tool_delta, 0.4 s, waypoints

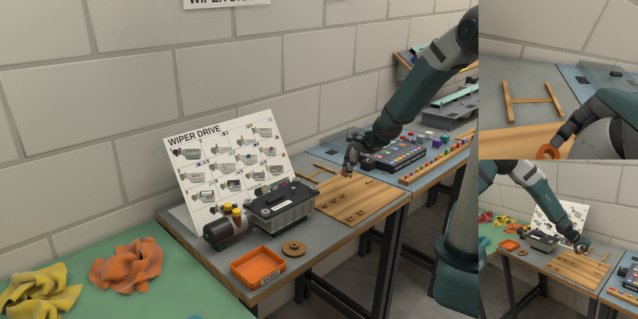R 332 534 1053, -31 95 3, 10 0 100, 10, tips 15 29 124, 16 64 125, 6 44 66. Base. Camera 1472, -2 41 91, 100 4 0

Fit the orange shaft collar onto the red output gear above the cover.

R582435498506500483490t501511498i502489497m500501496 B500500500
